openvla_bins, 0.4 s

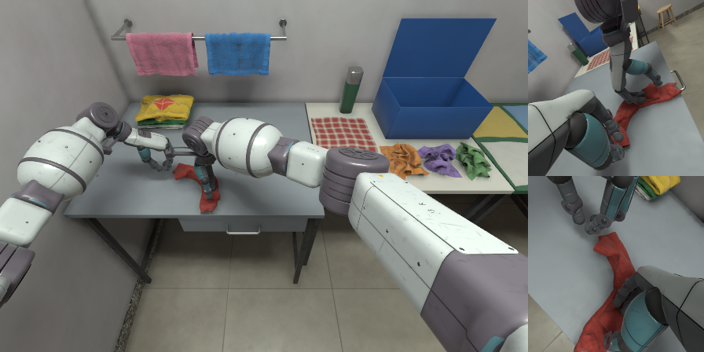R -198 52 921, 12 92 36, -21 -33 92, 45, tips 21 27 153, 29 96 152, 6 90 154. L -367 -36 924, -1 66 75, -91 31 -29, 4, tips 21 -46 153, 30 -70 154, 6 -70 154. Base. Head 0 49. Camera 1542, 0 -66 -75

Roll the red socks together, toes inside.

129 131 124 144 125 131 98 128 128 128 129 125 130 128 128 128 128 128 128 128 128 128 9 128 128 128 128 128 128 128 128 128 128 128 128 128 128
